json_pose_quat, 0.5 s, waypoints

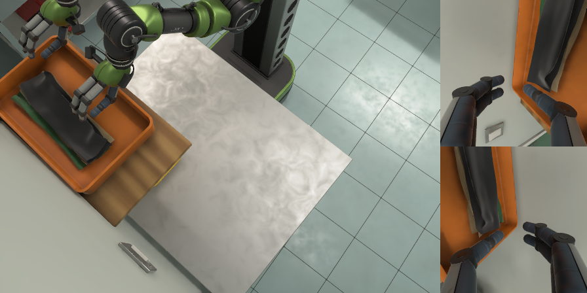R 737 -98 1304, 88 -2 -48, 48 -2 88, 32, tips 0 -25 145, 12 24 147, -12 24 146. L 764 112 1305, 88 -3 -48, -48 1 -88, 32, tips 0 25 145, 12 -24 147, -12 -24 146. Base. Camera 808 564 2141, -21 -19 -96, -66 75 0
{"right": {"position": [0.737, -0.098, 1.304], "rotation": [0.365, 0.617, 0.599, 0.356], "gripper": 0.032, "thumb": [0.000, -0.025, 0.145], "index": [0.012, 0.024, 0.147], "middle": [-0.012, 0.024, 0.146]}, "left": {"position": [0.764, 0.112, 1.305], "rotation": [0.354, -0.600, 0.618, -0.365], "gripper": 0.032, "thumb": [0.000, 0.025, 0.145], "index": [0.012, -0.024, 0.147], "middle": [-0.012, -0.024, 0.146]}, "base": [0.000, 0.000, 0.000]}

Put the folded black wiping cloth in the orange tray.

{"right": {"position": [0.683, -0.099, 1.321], "rotation": [0.395, 0.594, 0.583, 0.390], "gripper": 0.125, "thumb": [0.000, -0.074, 0.146], "index": [0.012, 0.074, 0.147], "middle": [-0.012, 0.073, 0.147]}, "left": {"position": [0.706, 0.112, 1.321], "rotation": [0.389, -0.584, 0.596, -0.391], "gripper": 0.124, "thumb": [0.000, 0.074, 0.146], "index": [0.012, -0.073, 0.146], "middle": [-0.012, -0.073, 0.147]}}
